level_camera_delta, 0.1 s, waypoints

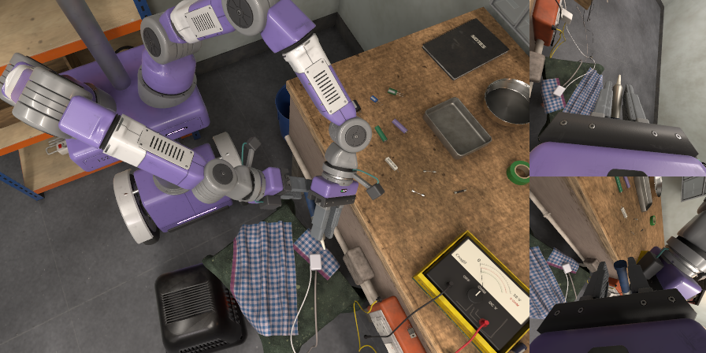R 50 794 309, 78 60 15, 61 -80 3, 36. L 90 804 214, -22 65 -73, -76 -58 -28, 22. Camera 943, -4 92 40, 100 4 0

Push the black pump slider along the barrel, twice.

R504504500500500500500 L500500500500500500478
